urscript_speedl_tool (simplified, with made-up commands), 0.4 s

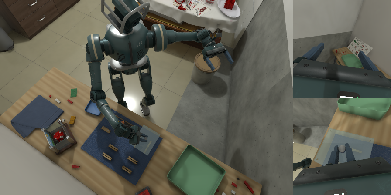R 3 1199 350, 71 70 -3, -4 0 -100, 21. L 414 785 639, 38 13 -91, -92 -1 -39, 110. Base. Camera 1308, 1 88 48, 100 -1 0

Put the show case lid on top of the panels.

right: speedl(in_tool([-0.107, -0.008, -0.150, -0.45, -0.01, 0.45]), a=5)
right: rq_move(255)
left: speedl(in_tool([0.000, 0.000, 0.000, 0.00, 0.00, 0.00]), a=5)
left: rq_move(0)
set_base([0.000, 0.000, 0.000])
